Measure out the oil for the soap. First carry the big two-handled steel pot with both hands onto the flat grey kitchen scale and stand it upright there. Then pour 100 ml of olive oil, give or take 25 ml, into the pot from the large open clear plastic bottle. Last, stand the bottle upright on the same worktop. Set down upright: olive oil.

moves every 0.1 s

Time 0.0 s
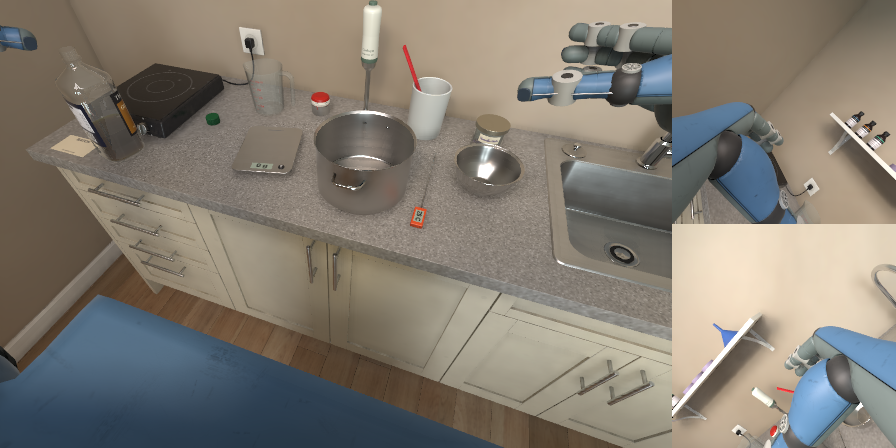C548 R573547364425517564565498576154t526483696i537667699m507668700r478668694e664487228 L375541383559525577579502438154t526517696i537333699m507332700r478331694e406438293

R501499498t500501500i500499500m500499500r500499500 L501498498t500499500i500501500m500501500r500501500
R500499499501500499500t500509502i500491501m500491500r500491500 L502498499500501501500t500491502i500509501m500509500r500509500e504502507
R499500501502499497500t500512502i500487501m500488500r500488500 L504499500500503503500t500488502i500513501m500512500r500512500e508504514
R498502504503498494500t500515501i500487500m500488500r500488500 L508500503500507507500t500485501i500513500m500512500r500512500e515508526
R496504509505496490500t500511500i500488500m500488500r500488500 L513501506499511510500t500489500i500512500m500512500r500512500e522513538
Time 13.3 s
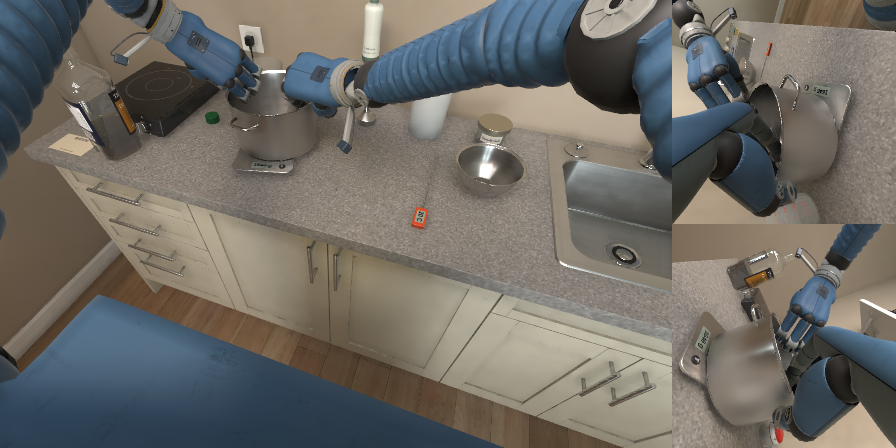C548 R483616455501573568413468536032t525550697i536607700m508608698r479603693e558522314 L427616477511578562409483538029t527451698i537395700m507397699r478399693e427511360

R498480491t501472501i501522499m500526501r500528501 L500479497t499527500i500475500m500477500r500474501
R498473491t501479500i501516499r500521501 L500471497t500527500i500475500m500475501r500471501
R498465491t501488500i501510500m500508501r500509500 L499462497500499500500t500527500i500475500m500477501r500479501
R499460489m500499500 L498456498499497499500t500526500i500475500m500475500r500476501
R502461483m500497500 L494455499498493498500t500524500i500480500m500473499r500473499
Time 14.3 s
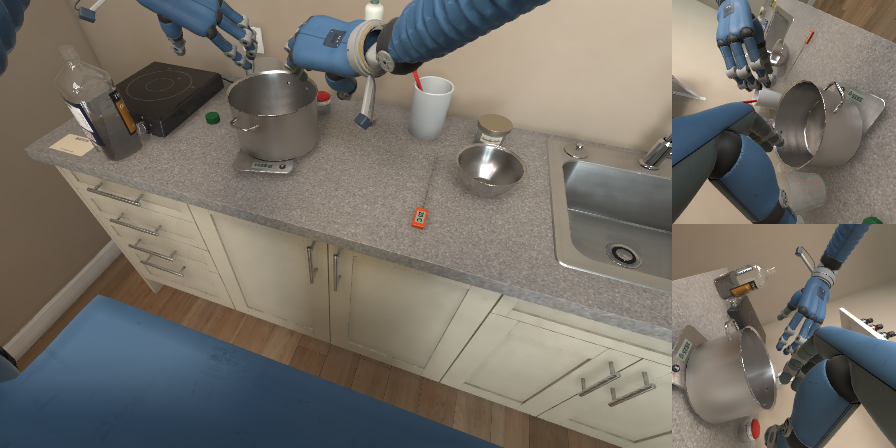C548 R492593444501572569413466536077t526524698i537626699m508627700r478627693e560494306 L417591478501583556401494512154t527518696i537337700m507332700r478331694e425498356

R530486451e532468485 L464472502493471490500
R530487450e533470484 L464473502493471489500
R530486451e530472484 L464473502494471488500
R529486452 L463475501494471487500
R527487456 L462475501494472486500
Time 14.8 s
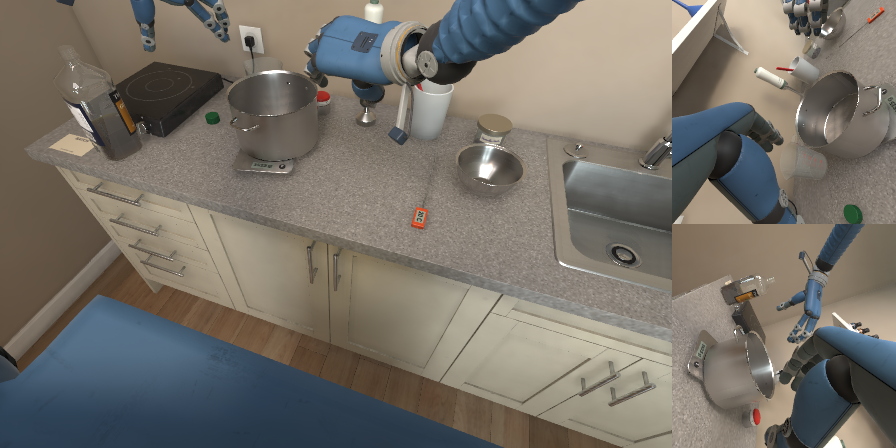C548 R504588426501571570413466536077t526524698i537626699m508627700r478627693e569476297 L401582480495589546405510472154t527518696i537333698m507332700r478331694e419493353

R524488461 L462477499495472485500
R519491470 L463478499495473484500e477501496
R514494478 L464479498496473484500e477499495
R508497487 L463481497496474483500
R504498493 L464482496497474483500
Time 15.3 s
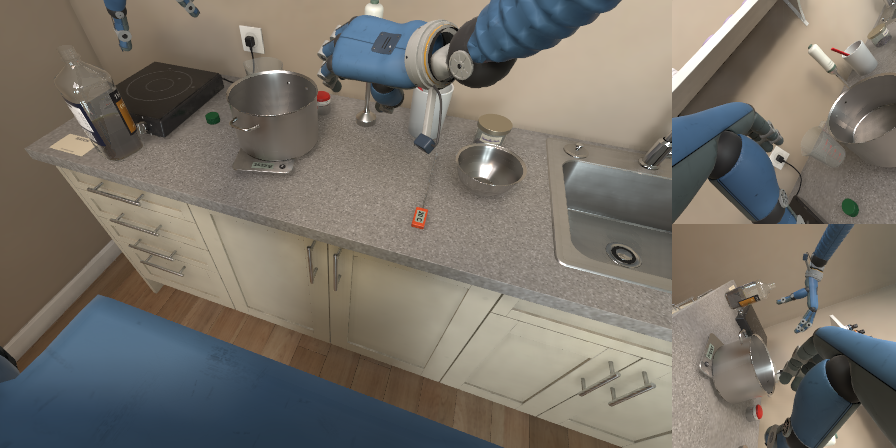C548 R510585416501572569413467536077t526524698i537626699m508627700r478627693e574468290 L387574480501593538426526438154t527518696i537333698m507332700r478331694e411488350

L464484493497474482500
L465485493498475481500
L466486490498475480500
L466488489498476479500
L467490488499477478500
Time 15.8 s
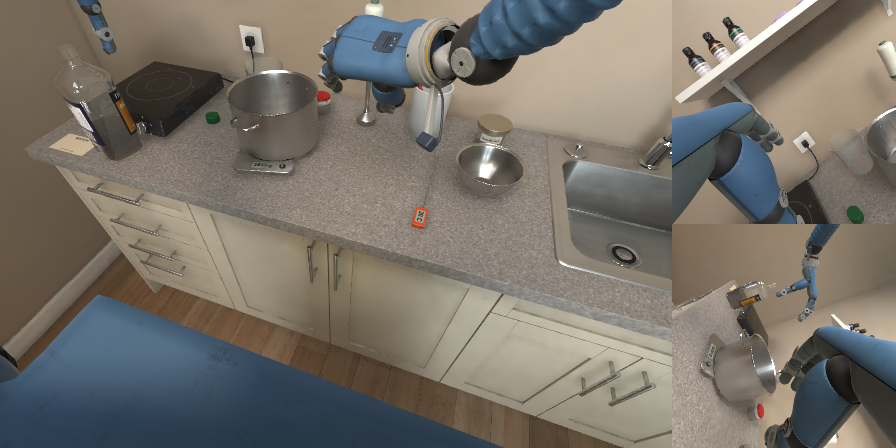C548 R511585416502573568413468536077t526524698i537626699m508627700r478627693e575467290 L374569477515592537461540417154t527518696i537333698m507332700r478331694e404482344

L468492488500478478500
L468494486500478478500
L469496485500479477500
L470498483501479476500
L471500481502480476500
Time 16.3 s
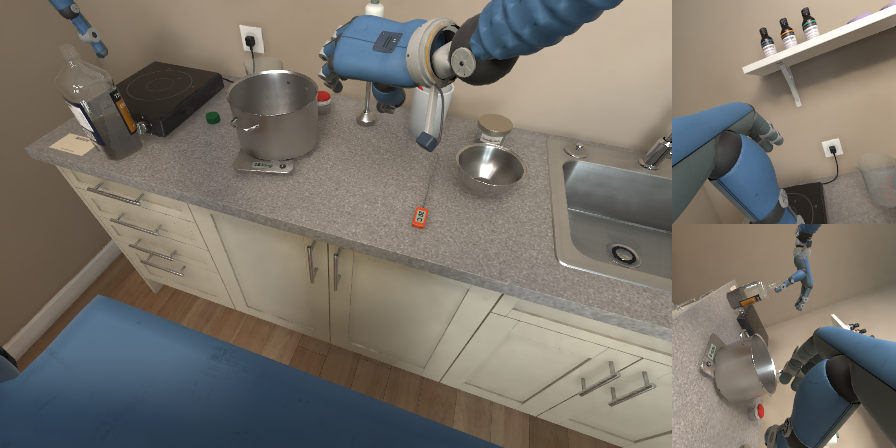C548 R511585416501573568413468536077t526524698i537626699m508627700r478627693e576468290 L363567473530585544498546411154t527518696i537333698m507332700r478331694e395478338

L471502480502481475500
L472503479503481475500
L473505478503482474500
L474507477504483474500
L475508476505484473500
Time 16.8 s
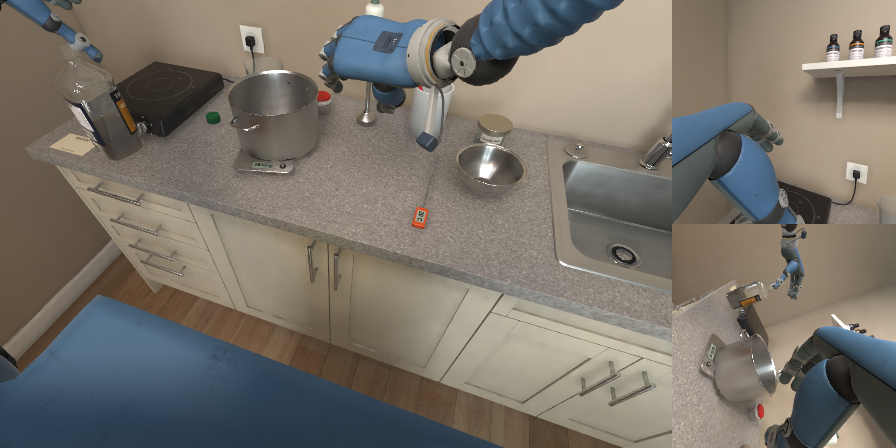C548 R511585416501573568413468536077t526524698i537626699m508627700r478627693e576468290 L352569466544569558537544419154t527518696i537333698m507332700r478331694e383476330

L476509476506485473500
L477511475507486473500
L478513474507486473500
L479514474508487472500
L480515473508488472500
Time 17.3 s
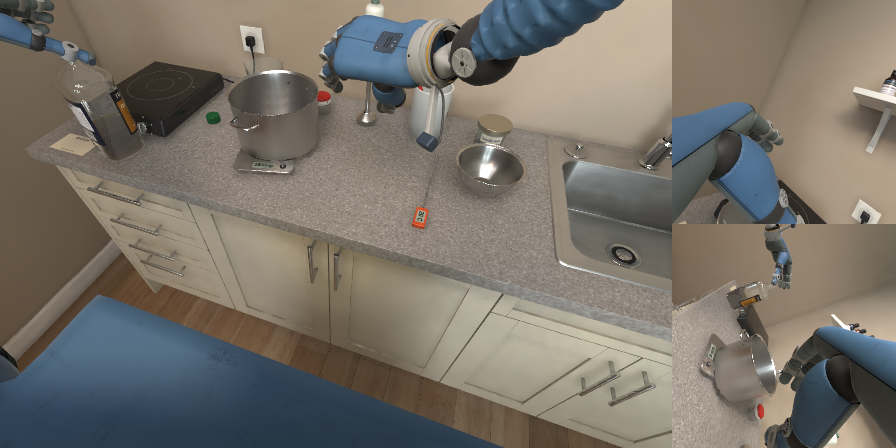C548 R511585416501573568413468536077t526524698i537626699m508627700r478627693e576468290 L342573457551541575571530436154t527518696i537333698m507332700r478331694e369480323

L480516473509489471500
L481516473510490472500
L483518475511490473500
L485519479511491475500
L490521485509493479500
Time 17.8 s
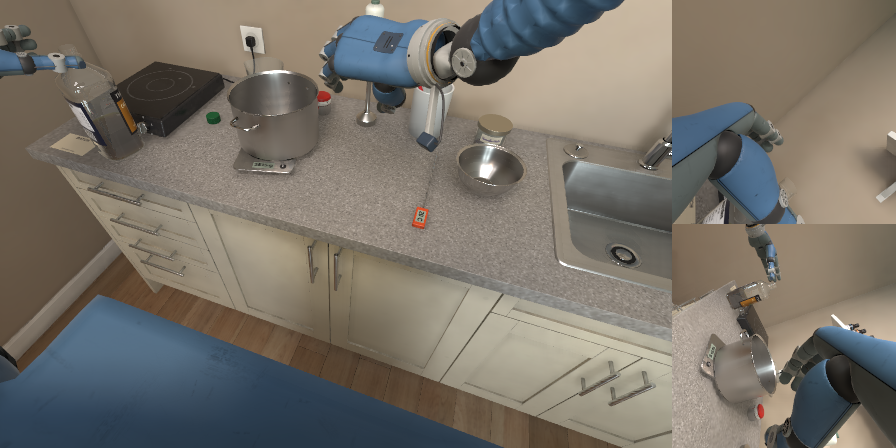C548 R511585416501573568413468536077t526524698i537626699m508627700r478627693e577468291 L335579449549511587586509450154t527518696i537333698m507332700r478331694e354491316

L494520491507495483500
L499516497504497489500
L501512500
L502506501501500498500
hold
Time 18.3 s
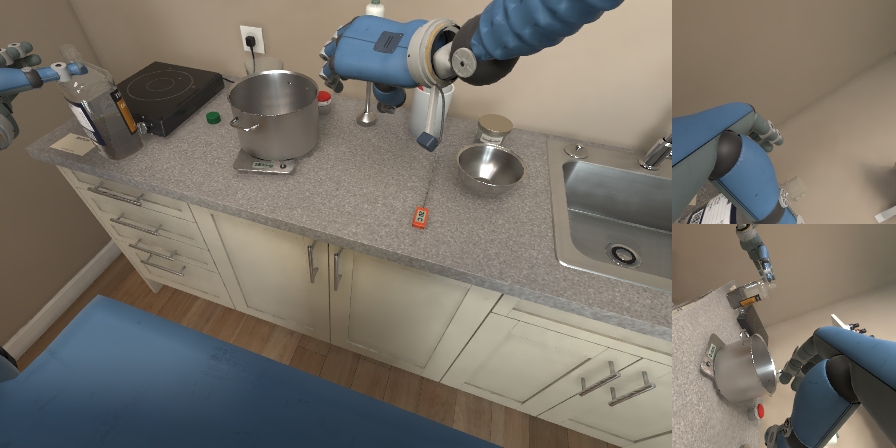C548 R511585416502573568413468537077t526524698i537626699m508627700r478627693e577468291 L334584448546500589589500454154t527518696i537333698m507332700r478331694e347502314

L502499498500500500500
hold
hold
hold
hold
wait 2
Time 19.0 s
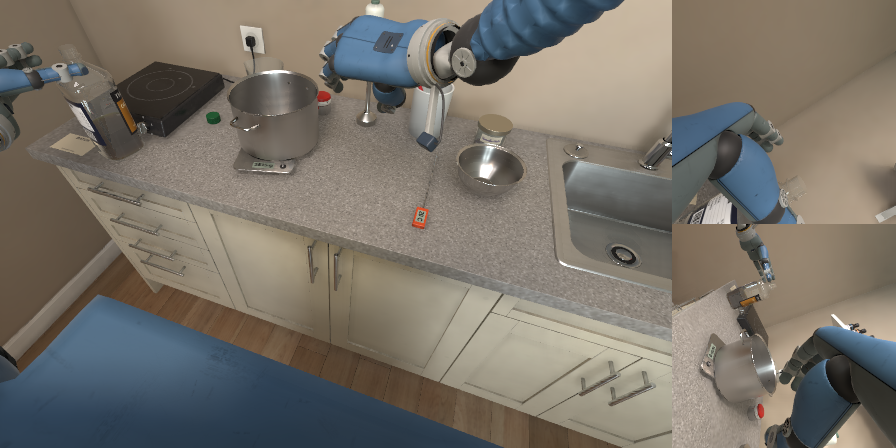C548 R511585416502573568413468537077t526524698i537626699m508627700r478627693e576468291 L334585448546500589589500454154t527518696i537333698m507332700r478331694e347502314

L501498498
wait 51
L503503501t500491502i500509501m500505500r500505500
L504510504
L507524509i500507500m500505500
L509533512i500506500m500505500r500504500
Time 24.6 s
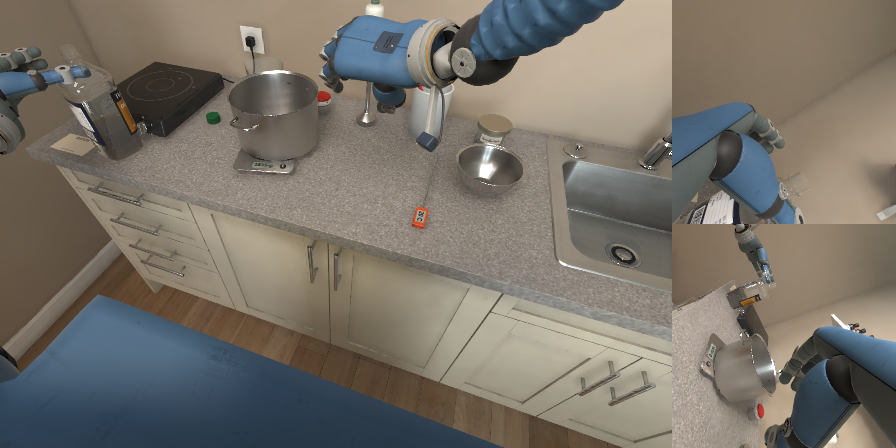C548 R511585417502573568413468537077t526524698i537626699m508627700r478627693e576468291 L335588450546500589589500454144t527510698i537342699m507337700r478336694e346506315

L509536512i500506500m500505500
L508532510i500506500m500505500r500504500e484552497
L506527508t500505499i500506500m500505500r500504500e485548494
L506523507i500506500m500505500r500504500
L505522506i500506500m500505500r500504500
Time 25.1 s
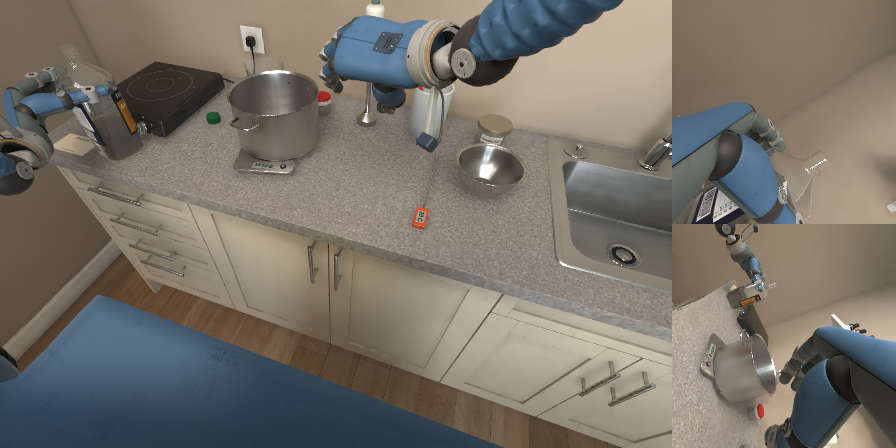C548 R511585416502573568413468537077t526524698i537626699m508627700r478627693e576468290 L338601455547499589589500453137t527511698i537351699m507344699r478342694e340524313

L505522507i500506500m500505500r500504500
L505523508i500506500m500505500r500504500
L505523509i500506500m500505500r500504500e526515537
L507524509i500506500m500505500r500504500e533511543
L509525511i500506500m500505500r500504500e539513548
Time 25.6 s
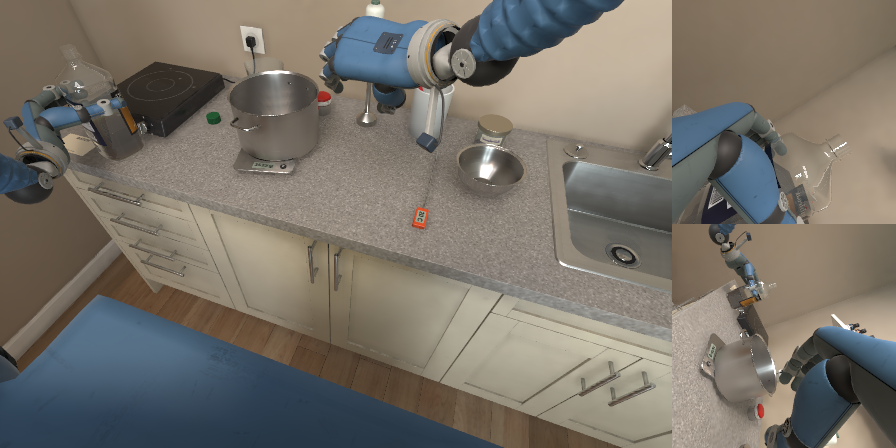C548 R511585416502573568413468537077t526524698i537626699m508627700r478627693e576468291 L339612460547499588588501453130t527514697i537362699m507353699r478349694e345532321

L511526514i500506500m500505500r500504500
L512526515i500501500m500505500r500504500
L511521513m500505500r500504500
L509513509m500505500r500505500
Lm500505500r500505500
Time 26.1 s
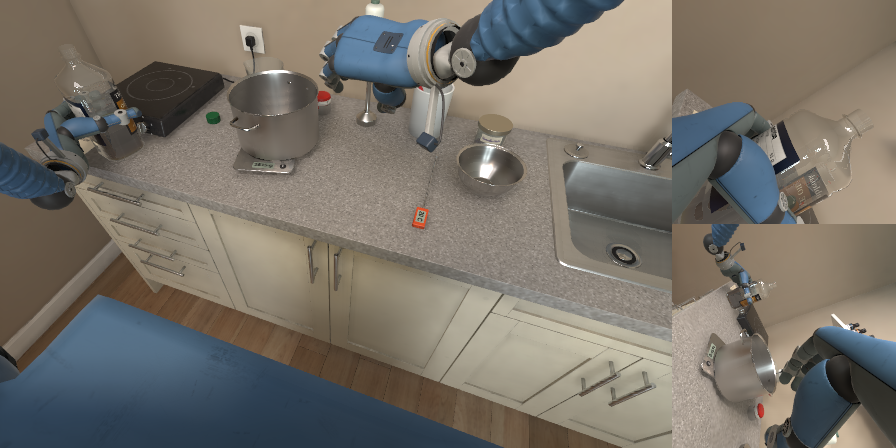C548 R511585416502573568413468537077t526524698i537626699m508627700r478627693e576468290 L343622465547499588588501453125t527514697i537365699m507361699r478355694e355538333

Lm500505500r500505500
Lm500505500r500505500
Lm500505500r500505500
Lm500505500r500505500
Lm500505500r500505500
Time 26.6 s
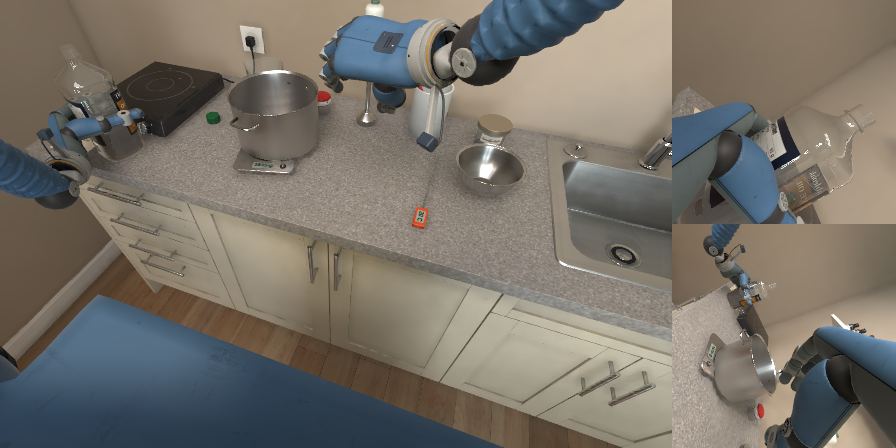C548 R511585416502573568413468537077t526524698i537626699m508627700r478627693e576468290 L343622466546500589589500454121t527514697i537365699m508369700r478364694e356538334

Lt500493502i500503501m500501500r500508500
L501497498t500478504i500511500m500503499
Lt500464505i500518499m500507498r500504500
Lt500462504i499520498m500511498r500506499
Lt500472502m500511498r500507499
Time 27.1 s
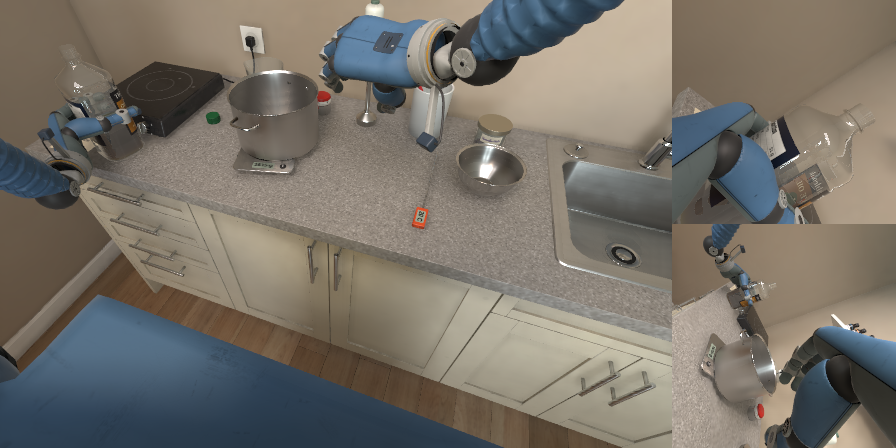C548 R511585416502573568413468537077t526524698i537626699m508627700r478627693e576468290 L343622466546500589589500454102t527497700i537369699m507370699r478366694e356538334

hold
Lt500476502
hold
L500496499
L500494499
L501488499
L503481498499501501500t499476502i500519499
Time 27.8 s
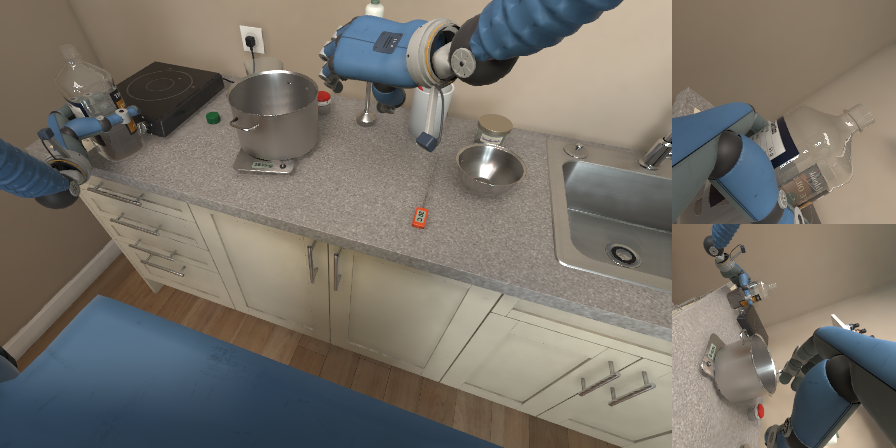C548 R511585416502573568413468536077t526524698i537626699m508627700r478627693e576468290 L343622466546500589589500454100t527496700i536369699m507370699r478367694e355538334

L508471498498502504500e490485490
L516461498497503507500e487475485
L524456498496505510500
L531458498495506513500e504462499
L535460499494507515500e517455509
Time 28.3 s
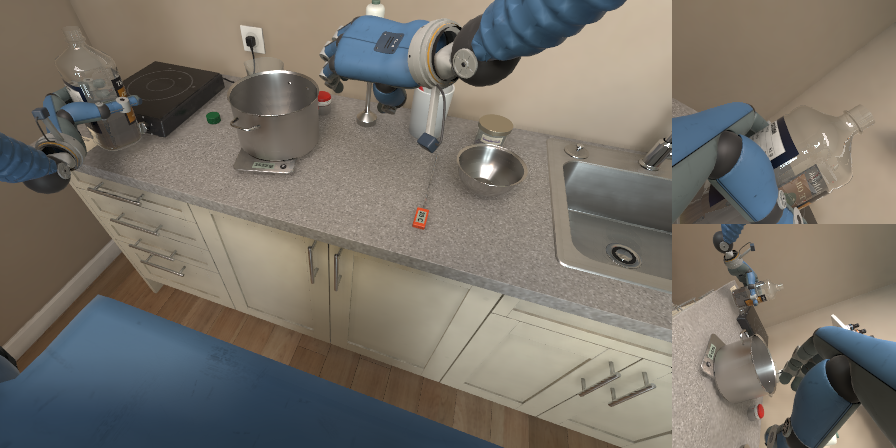C548 R512585416501573568413468536077t526524698i537626699m508627700r478627693e577468290 L349612465548508587587505451100t525496700i536369699m507370699r478366694e350527326

L542462500493508518500e527450516
L549461501492508521500
L555462500492509523500
L558464499492509524500
L560469498492509525500
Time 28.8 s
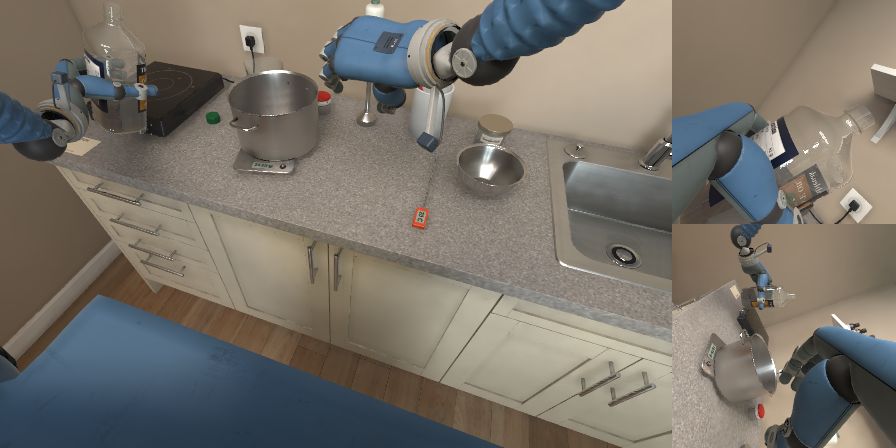C548 R511585416501573568413468536077t526524698i537626699m508627700r478627693e577468290 L365602465551528581580519443100t525496700i536369699m507370699r478366694e361503330

L562472498493509526500
L563477499493508526500
L563480500493508526500
L563484499493508526500
L562486499493508526500
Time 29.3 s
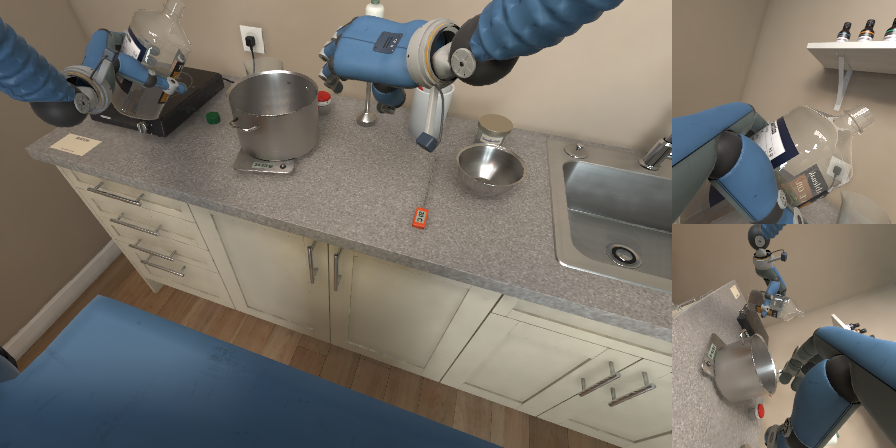C548 R511585416502573568413468537077t526524698i537626699m508627700r478627693e576468290 L390595465544554572562539432100t526496700i536369699m507370699r478366694e384484336

L557489498494507526500
L549491498494506526500e580481517
L536494498494505526500t500477502
L524497498494503525500
L512498498495502524500
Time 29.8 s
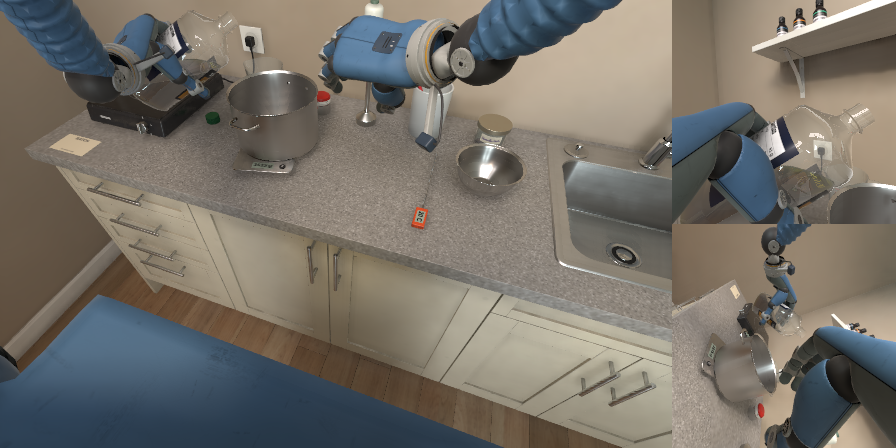C548 R511585416502573568413468537077t526524698i537626699m508627700r478627693e575467290 L407594464528572564542551425100t527496700i536369699m507371699r478367694e412474341

L505499498495501523500
L501499497496501521500
L501498498496500520500
L501497498497500517500t498477502
L501496498497500515500
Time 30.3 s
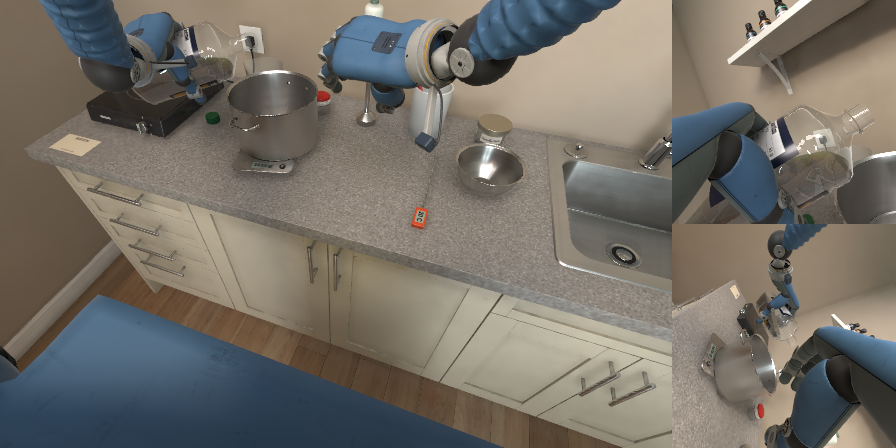C548 R511585416502573568413468537077t526524698i537626699m508627700r478627693e575467290 L407596464508580560527556422100t527496700i536369699m507371699r478367694e432473342

L501495498498500512500
L500495497498500511500
L499496497498500509500
L500495497498500508500
L500495497498500506500t501470500i500520498m500511498r501505500
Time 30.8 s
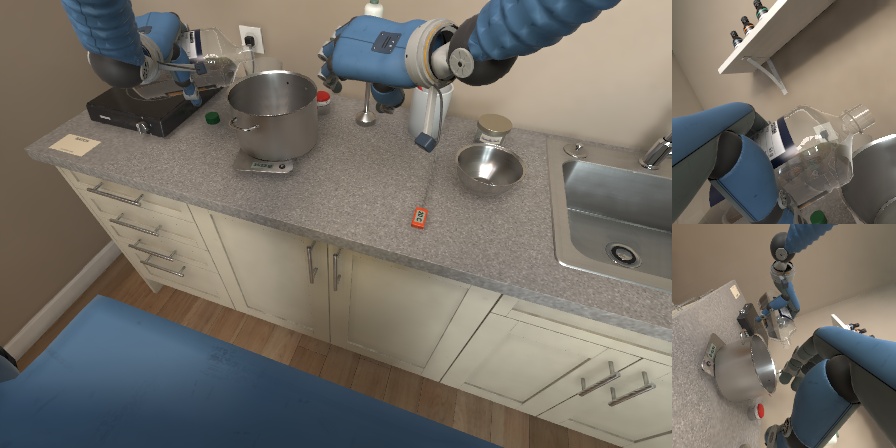C548 R511585416502573568413468537077t526524698i537626699m508627700r478627693e574467290 L406596464497581558519557420100t526496700i536369699m507371699r478367694e441474342

L501495498499500505500
L500495497499499504500
L500495498499499503500t501471500i500522498m500514498r500505499
hold
Lt501471499i500523498m500514498r500505499
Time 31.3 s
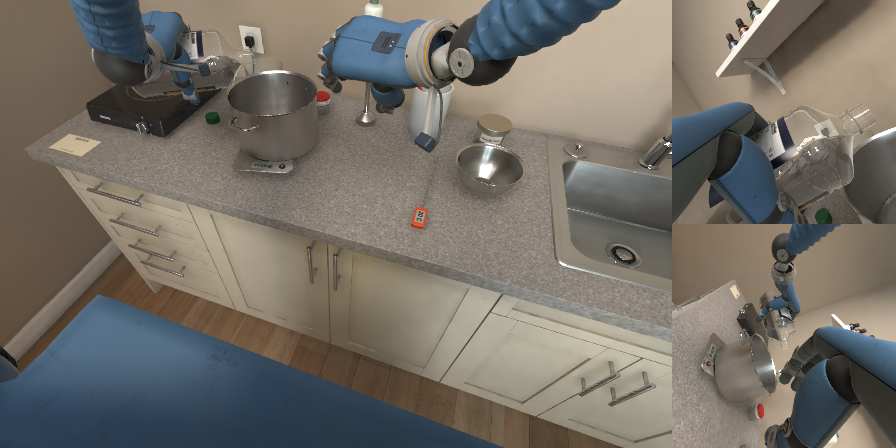C548 R511585416502573568413468537077t526524698i537626699m508627700r478627693e574467290 L405596464493582557517557420095t527493700i537371699m507373700r478368694e445474342

hold
Lt501469499i500523497m501514497r500505500
Lt501467499i500524497m501515497r500505500
hold
Lt500466499i500524497m500516497r500505499
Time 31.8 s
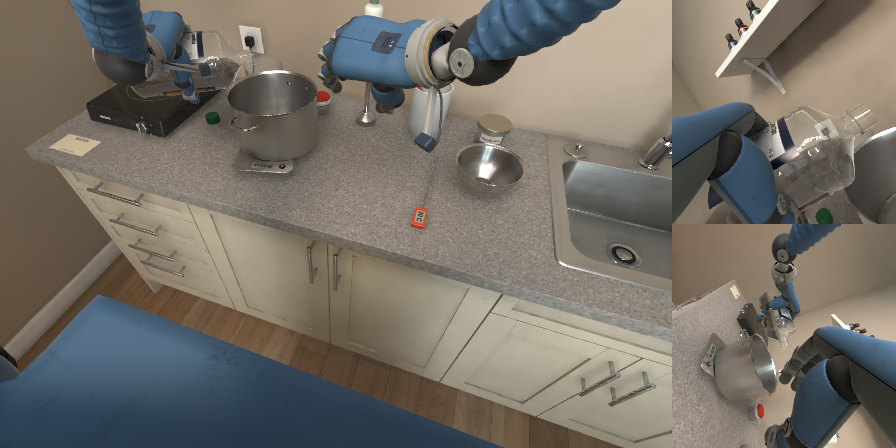C548 R510585416502573568413468537077t526524698i537626699m508627700r478627693e574467290 L405596464493582557517557420092t528493698i537374700m507375700r478370694e445474342

hold
L501495497499500501500t501465499i500524497m500516497r500505499
L501495497499500503500
L501495497499500504500t501464498i500525496
L501495497499500504500
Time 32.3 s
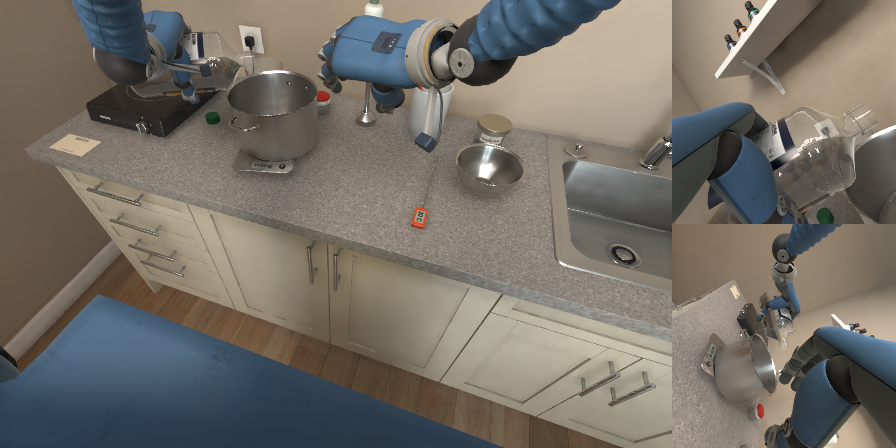C548 R511585416502573568413468537077t526524698i537626699m508627700r478627693e574467290 L405596464491582557516557420091t528493698i537375700m507377700r478371694e447475342

L501496498498500504500t501463498m500516496r500505500
L501495498498500504500t501463499i500526496m500517497
L501495498
L501495497499500502500
Lt500461498m501517496r500505499
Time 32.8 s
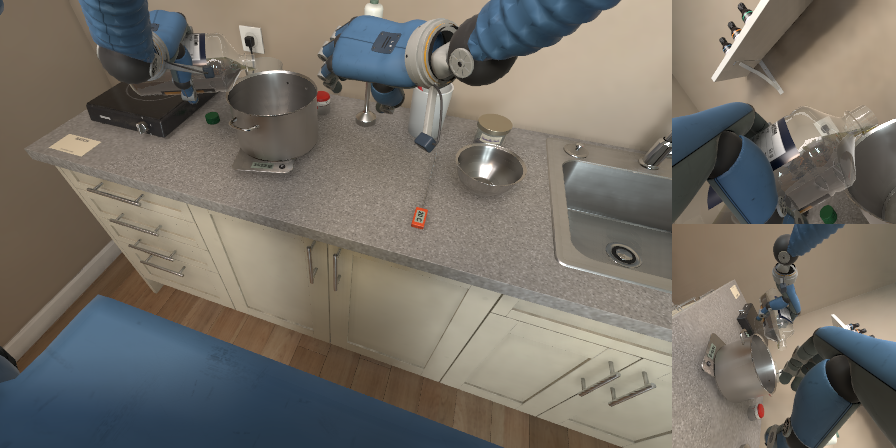C548 R510585416502573568413468537077t526524698i537626699m508627700r478627693e574467290 L405596464488582556513557419090t528493697i537376700m507378701r478372694e450475342

hold
L500495498
hold
hold
hold
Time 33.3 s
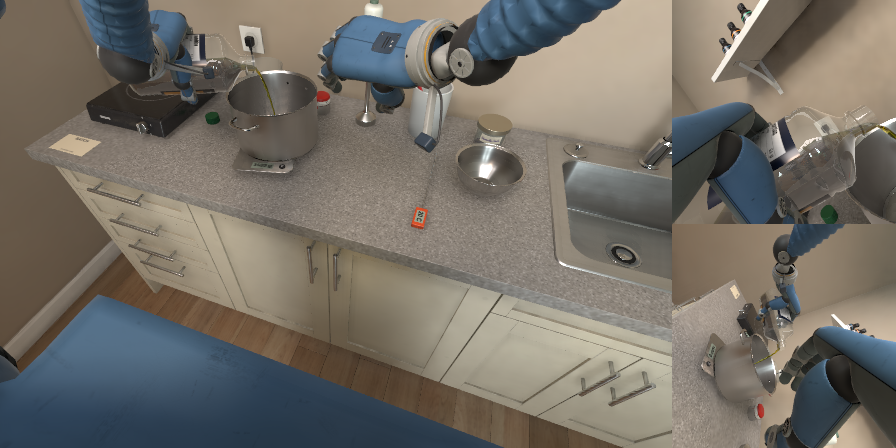C548 R510585416502573568413468537077t526524698i537626699m508627700r478627693e574467290 L405596464487582556513557419090t528493697i537377700m507379701r478373694e450475342

hold
L501495497499500501500
hold
hold
hold
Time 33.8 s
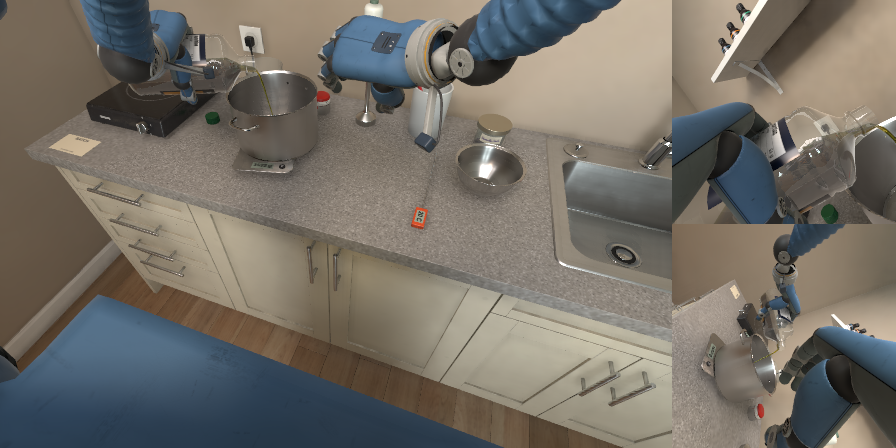C548 R510585416502573568413468537077t526524698i537626699m508627700r478627693e574467290 L405596464487582555512557419090t528493697i537377700m507379701r478373694e451475342

hold
hold
L501495498500500501500
hold
hold
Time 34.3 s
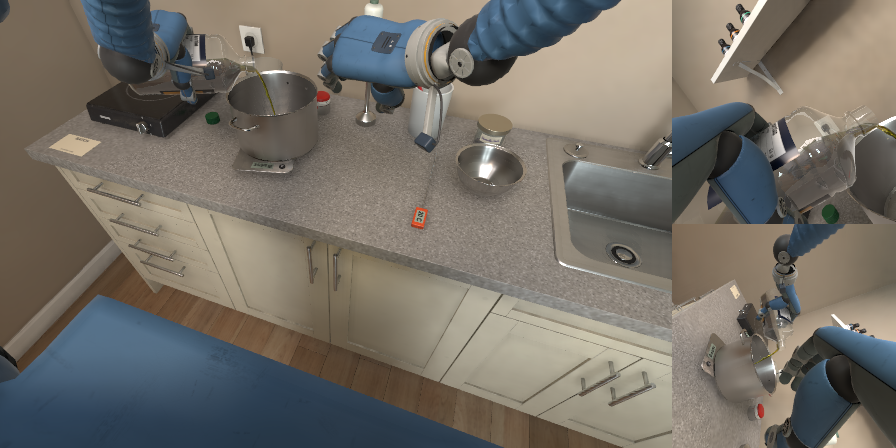C548 R510585416502573568413468537077t526524698i537626699m508627700r478627693e574467290 L405596464486582556512557419090t528493697i537377700m507379701r478373694e451476342

hold
hold
hold
hold
L501495497499500500500
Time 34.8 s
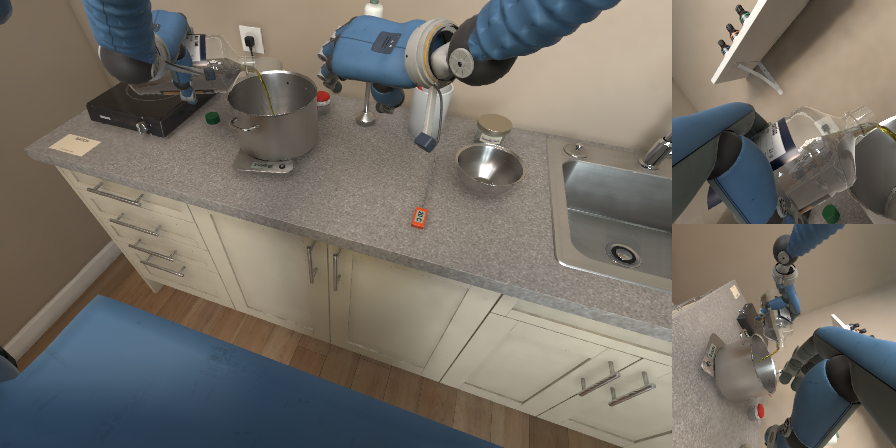C548 R510585416502573568413468537077t526524698i537626699m508627700r478627693e574467290 L405596464486582556512557419090t528493697i537377700m507379701r478373694e452476342

hold
hold
hold
hold
hold
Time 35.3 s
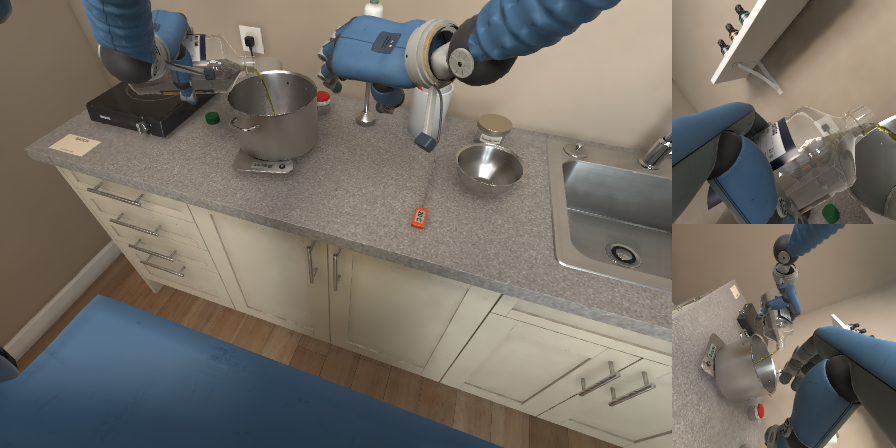C548 R510585416502573568413468537077t526524698i537626699m508627700r478627693e574467290 L405596464486582555512557419090t528493697i537377700m507379701r478373694e452476342

hold
hold
hold
hold
hold
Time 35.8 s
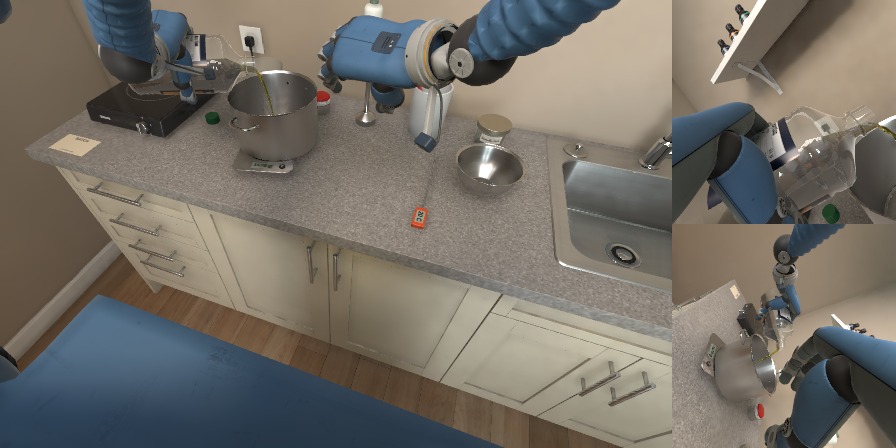C548 R510585416502573568413468537077t526524698i537626699m508627700r478627693e574467290 L405596464486582555512557419090t528493697i537377700m507379701r478373694e452476342

L501495498500500498500
L501495498500500496500
L501495498501500493500
L502495498501500489500
L502496498502500485500
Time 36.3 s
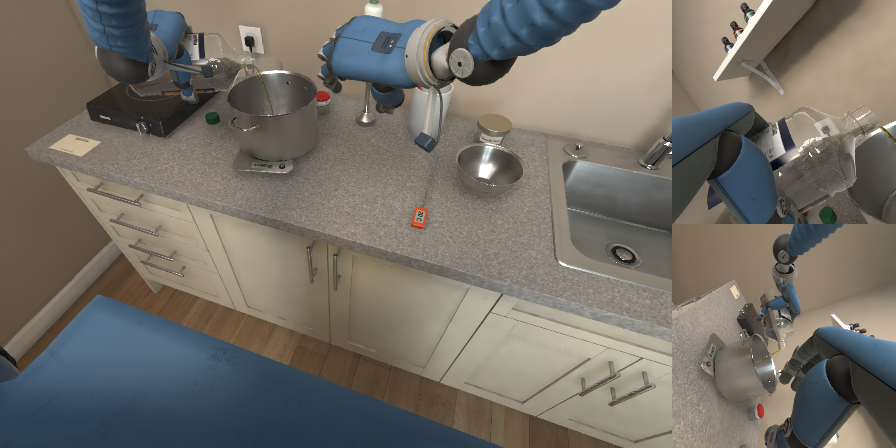C548 R510585416502573568413468536077t526524698i537626699m508627700r478627693e574467290 L405596464489582556514557419090t528493697i537377700m507379701r478373694e447475342

L502496498502500482500
L501495498503501480500
L501493498503501479500
L502492497503501479500
L502491497503500478500e447508502
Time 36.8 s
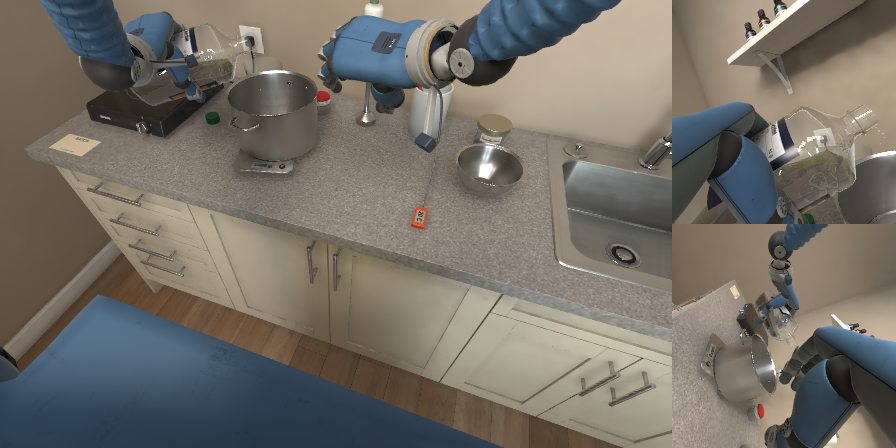C548 R511585416501573568413468536077t526524698i537626699m508627700r478627693e575468290 L407596464512579560530555422090t528493697i537377700m507379701r478373694e427472342

L499491498503500478500e447512502
L494492498503499478500e444515501
L483493498504498478500
L471495498504497477500
L458498497504496477500
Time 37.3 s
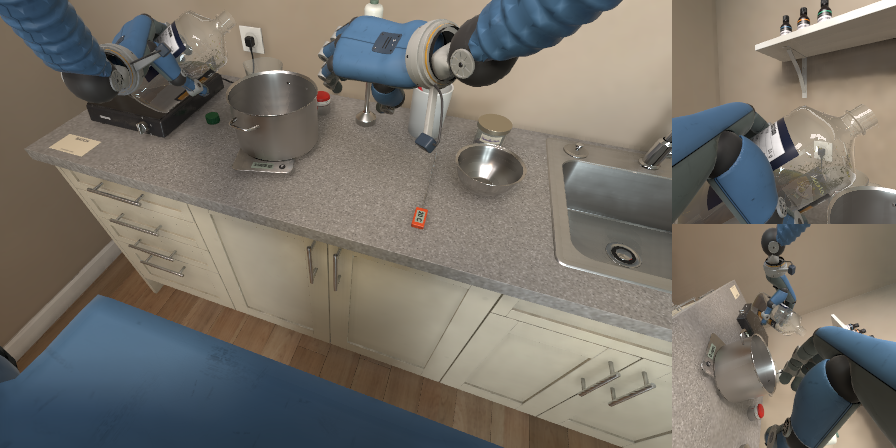C548 R511585416501573568413468536077t526524698i537626699m508627700r478627693e575468290 L404594465534568565548547426090t528493697i537377700m507379701r478373694e404475340

L448501497505495476500
L442504497505494477500
L439506497506494477500e432548491
L439509497506493477500e439552492
L439512497506493477500
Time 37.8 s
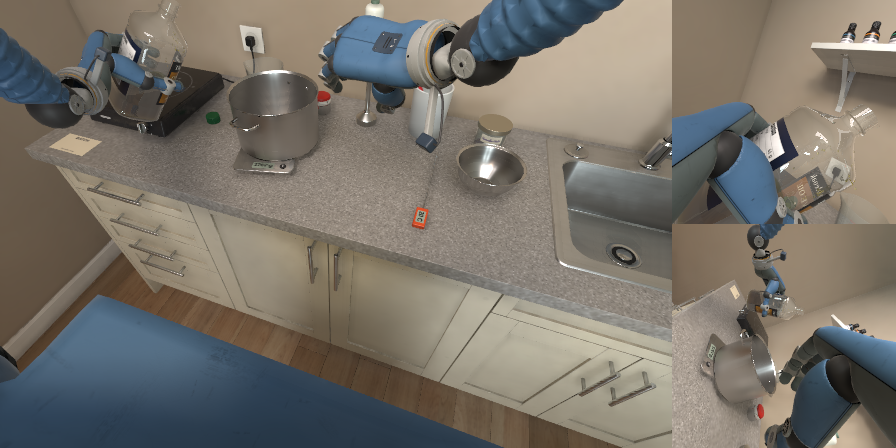C548 R511585416501573568413468536077t526524698i537626699m508627700r478627693e576468290 L384596465549548573566534433090t527493697i537377700m507379701r478372694e375489334

L440516497507492477500
L440519497507491477500
L441523497507491478500i499526496m500517496
L443526497507491478500
L448527497507491481500e475567497
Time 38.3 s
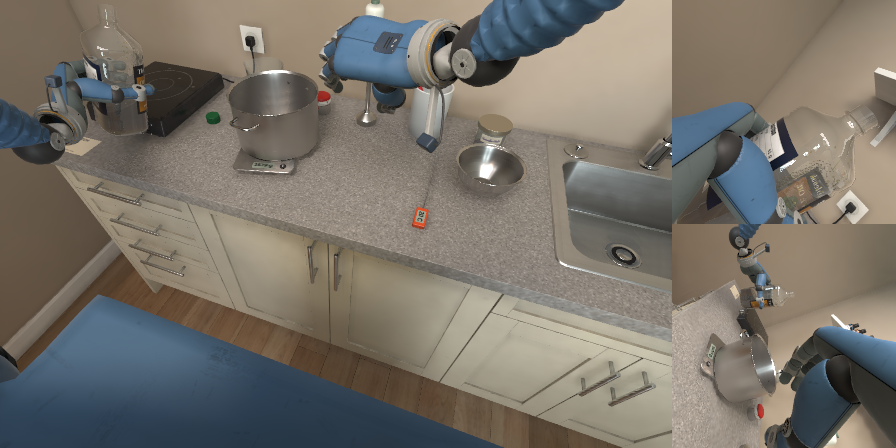C548 R511585416502573568413468536077t526524698i537626699m508627700r478627693e576468290 L362603466554522581580515443090t527493697i536377700m506379701r477372694e355512328

L454527496507491483500
L460528496506491486500e501553513
L467531496504492488500e517544525
Re501509507 L476532497502493490500e525540529
L486529498
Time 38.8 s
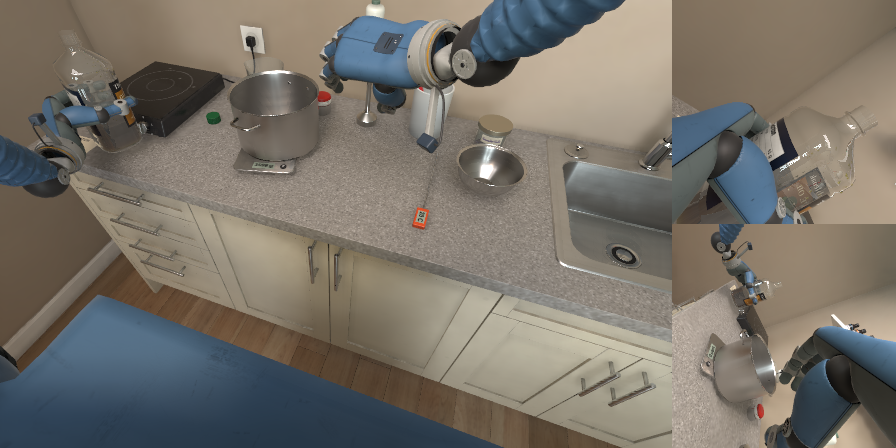C548 R512585416502573568413468536077t526524698i537626699m508627700r478627693e576468290 L347614466549502587587504451090t526493697i536377700m506379701r477372694e353532331

L494522499499497497500
L498513499
L500506498
hold
hold
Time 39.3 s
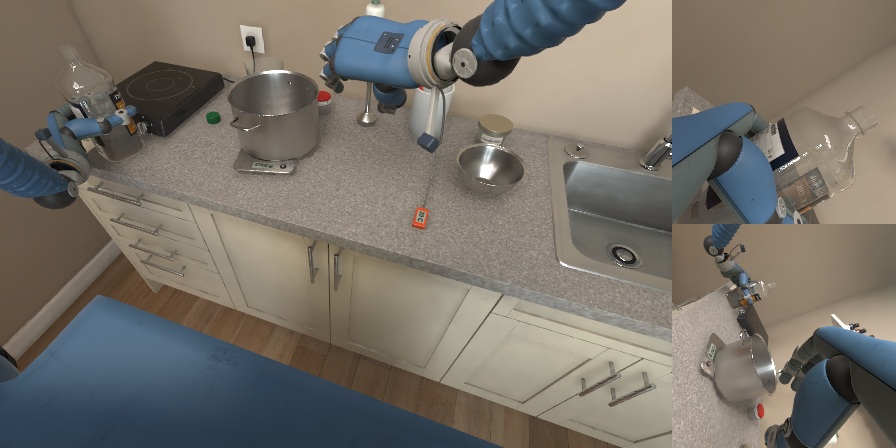C548 R512585416502573568413468537077t526524698i537626699m508627700r478627693e577468290 L343622466547499588588500453089t526493697i536377700m506379701r477372694e356538334

L501498498
hold
hold
hold
hold
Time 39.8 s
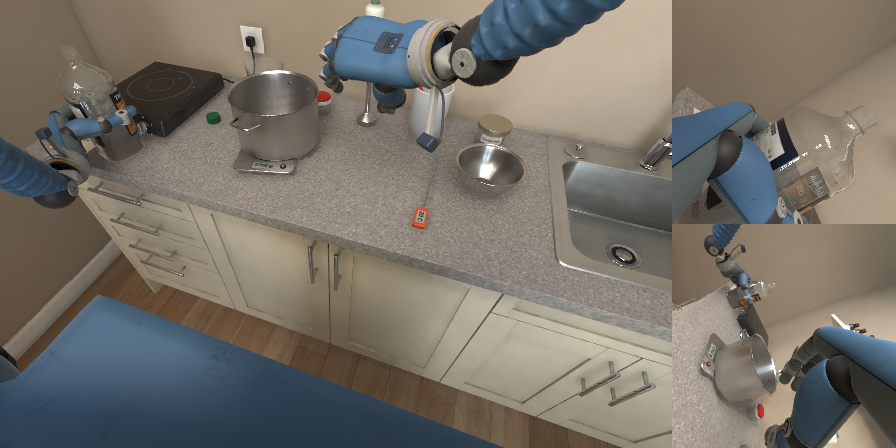C548 R511585416502573568413468537077t526524698i537626699m508627700r478627693e577468290 L343622466547500588588500453089t527493697i536377700m506379701r477372694e356538334

hold
hold
L501499498500500500500t501470501i500517499m501509498r501499501
Lt500495504i500489504m500484501r501481502
L501498498t500511502i500466501m500464500r501475502
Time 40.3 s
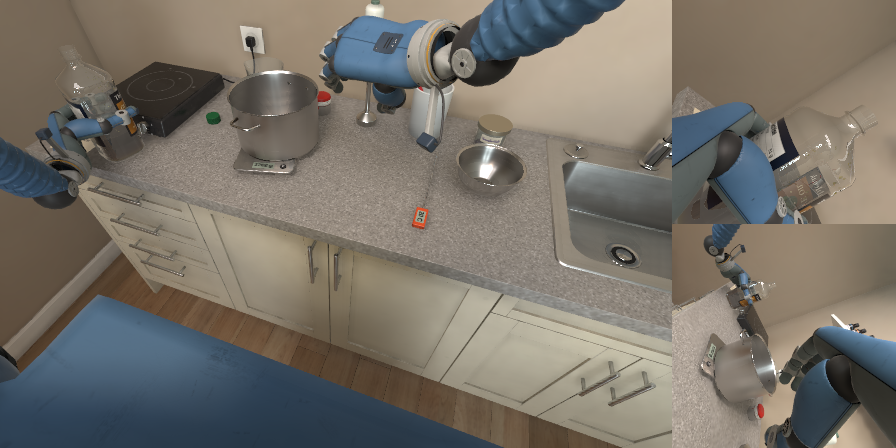C548 R511585416502573568413468537077t526524698i537626699m508627700r478627693e576468291 L343622466547500588588500453096t527495698i537371701m507375701r478367695e356538335

Lt500520499i500461497m500467500r500469499
L500497499t500520496i500473494m500471497r500477498
L499495496t500516496i500484495
L497493492t500510497
L494492484
